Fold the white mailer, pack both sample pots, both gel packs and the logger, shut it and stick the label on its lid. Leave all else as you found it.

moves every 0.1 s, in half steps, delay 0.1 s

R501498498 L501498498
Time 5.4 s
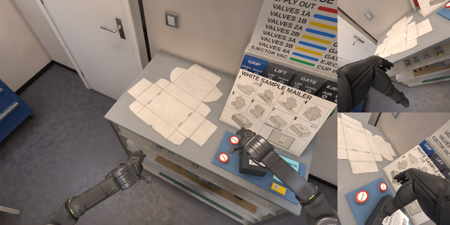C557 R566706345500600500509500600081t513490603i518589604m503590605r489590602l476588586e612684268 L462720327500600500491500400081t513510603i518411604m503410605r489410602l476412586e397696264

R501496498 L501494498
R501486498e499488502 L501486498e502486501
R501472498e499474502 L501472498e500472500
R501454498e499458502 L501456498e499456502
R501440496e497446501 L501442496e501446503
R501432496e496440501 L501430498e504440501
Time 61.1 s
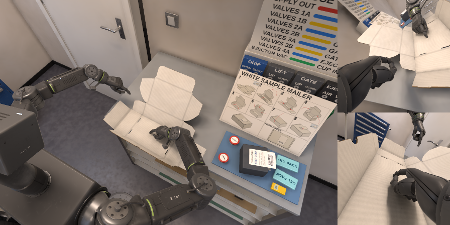C557 R475754376473596494436487576000t527565579i525592602m504533553r492532549l481531546e520692294 L424728436510600500400510499000t528434580i524407602m504466553r491468549l481468546e343675386

Ri494471504 L535582515504510501500
L526582493
L514564469502504505500
L500542449502502507500e474510490
Ri494471504 L484518434502500507500e440496489
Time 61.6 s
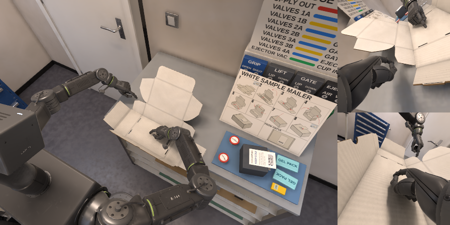C557 R475754376473596494436487576000t527565579i525592602m504533553r492532549l481531546e520692294 L430742437509600500400509505000t528434580i524407602m504466553r491468549l481468546e357683386

L472502426500498506500e422484486
Ri494472504 L470490419499492508500i501500500
L478486415498486510500
L495484415498478510500i503501500
L512488415500472506500
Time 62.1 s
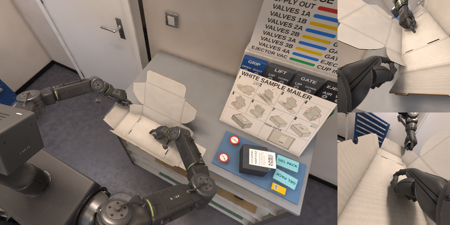C557 R475754375473596494436487576000t527565579i524592602m504533553r492532549l482531546e520692294 L425742423503600501400503500000t528434580i523407602m504466553r491468549l481468546e343680384

L530492417499472504500
L544494420499472502500i501500500
Ri494472505 L556496429498472499500
Ri494473505 L566498437498470499500
L572504450500464500500
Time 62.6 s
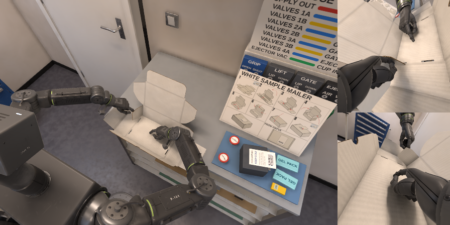C557 R475754375473596494436487576000t527565579i524592602m504533553r492532549l482531546e520692294 L431741408500600501402500480000t528434580i525408602m504466553r491468549l481468546e339678383

L576510460500460500500
Ri495473504 L574514474501458498500i500499499
L561512484501462498500
Ri495474504 L514502490501486498500i500498499
L461486496500512500500i500499499
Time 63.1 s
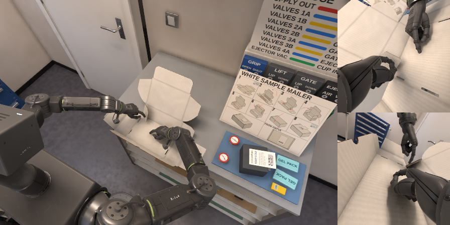C557 R475754375473596494436487576000t527565579i524592602m504533553r492532549l482531546e520692294 L444743401500600501410500456000t528434580i524409602m504466553r491468549l481468546e349685384

L418472504500526500500e422448497
Ri494473504 L397458514500528500500i500499500
L391442511500524500500i500499500
L392428503500520500500
L390426481498516499500
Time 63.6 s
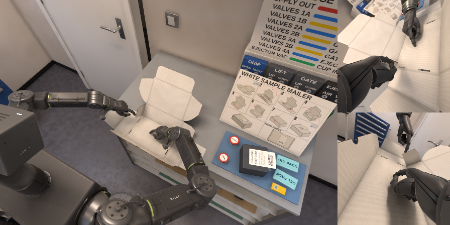C557 R475754375473596494436487576000t527565579i524592602m504533553r492532549l481531546e520692294 L428736403501600501405501469000t528434580i524407601m504466553r491468549l481468546e336677382

L387436459499514497500i500500501
L388458434500512494500
L390482415501510492500
L396506405502508490500i500501500
L407524404500504487500
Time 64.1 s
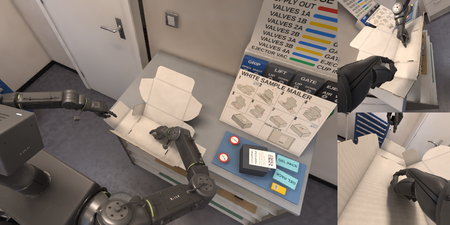C557 R475754375473596494436486576000t527565579i524592602m504533553r492532549l481531546e520692294 L407726393505600502403505478000t528434580i524407602m504466553r491468549l481468546e315665371

L433552422502500484500
L462576441502496484500
L490588462501492485500
Ri495474503 L511586481502488490500
L530564505499486496500
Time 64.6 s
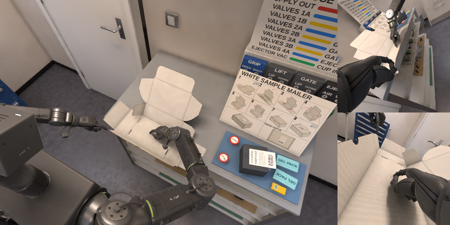C557 R475754375473596494436487576000t527565579i524592602m504533553r492532549l482531546e520692294 L396738381514599505404515476000t528434580i524408602m504466553r491468549l481468546e305661360

L544538531499484502500
L556510550497484508500
L567490556498484512500e556532550
L575482551498484512500
Ri495473504 L584480537498484510500
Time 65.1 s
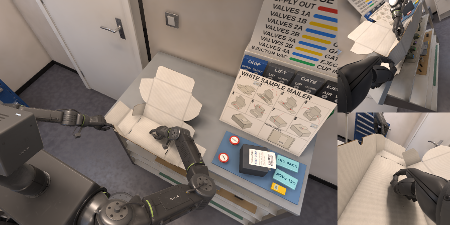C557 R475754375473596494436487576000t527565579i524592602m504533553r492532549l482531546e520692294 L406744387512599504407512466000t528434580i524409602m504466553r491468549l481468546e312670367

L589484518498482506500i500498499
L592486499499482502500
L589490479500484500500
L584490463503486499500i500498499
L572492450503488499500
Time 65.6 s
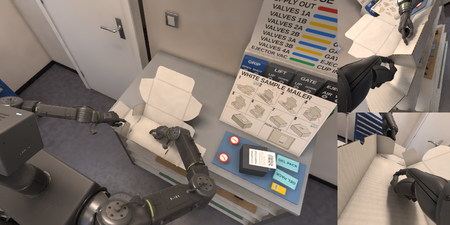C557 R475754375473596494436487576000t527565579i524592602m504533553r492532549l481531546e520692294 L422742389508600504411509455000t528434580i524408602m504466553r491468549l481468546e325678375

L554494452
L521490484500504500500i500499500
Ri495473505 L484480526500514500500
L450464554501518498500
L428450563502518494500
